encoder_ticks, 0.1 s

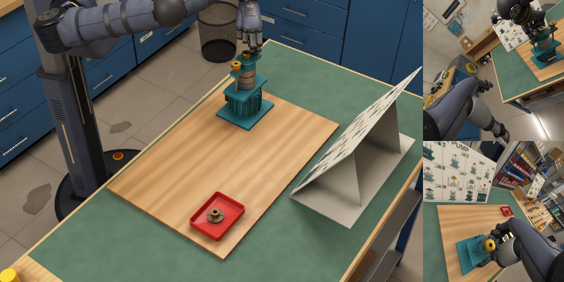R joints 105 -7 -101 61 82 -113 131, 577 15 237, 0 0 -100, 34 -94 0, 15, tips 5 33 123, 24 65 126, 6 59 125, -10 41 57, -22 42 51. L joints 87 87 -50 130 93 -87 34, 391 327 332, 0 0 -100, -99 17 0, 96, tips 15 12 123, 21 -106 124, 4 -106 125, -13 -107 122, -28 -104 102. Torso joints 726. Base. Camera 907 -1399 1261, -23 68 -70, 96 29 -3
3238,1972,903,2748,2978,767,3544,15,5,33,123,24,65,126,6,59,125,-10,41,57,-22,42,51,3033,3042,1480,3531,3109,1053,2439,96,15,12,123,21,-106,124,4,-106,125,-13,-107,122,-28,-104,102,726,0,0,2048

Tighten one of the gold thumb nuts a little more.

3243,1967,907,2735,2978,765,3533,15,4,33,122,24,67,125,6,61,124,-10,41,57,-21,41,51,3032,3043,1480,3530,3109,1055,2437,96,15,12,123,21,-106,124,4,-106,125,-13,-107,122,-28,-104,102,726,0,0,2048
